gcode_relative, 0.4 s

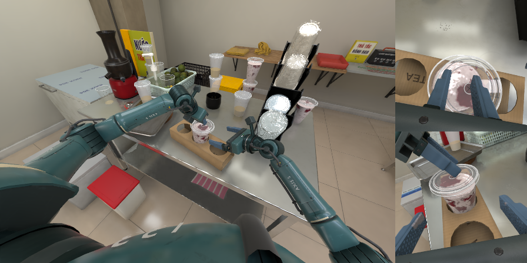R 556 66 157, 44 83 -35, 88 -47 0, 110. L 606 171 174, 53 -20 -83, -38 -93 -1, 30. Base. Head 18 42. Camera 109 26 575, 71 23 -67, 31 -95 0

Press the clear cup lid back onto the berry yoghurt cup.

T2 G91 G1 X0.0 Y0.4 Z-6.1 A0.0 B0.0 C0.0 S30.0
